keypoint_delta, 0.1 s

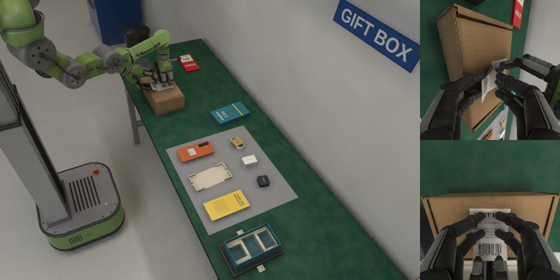R -178 1033 1368, 1 100 1, 46 0 -89, 17, tips 19 -16 146, 18 17 146, -18 16 146, -18 -17 146. L -244 1019 1340, 67 68 31, 61 -74 28, 19, tips 18 17 146, 18 -18 146, -18 -21 147, -18 18 147. Base. Camera 1133, 4 73 68, 100 -5 0

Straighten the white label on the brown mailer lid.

R500507499496501503501501495t500499500i500500501m500501500r500499501 L492498497502499500496505497t500501500i500500500m500500499r500500500 B500500500
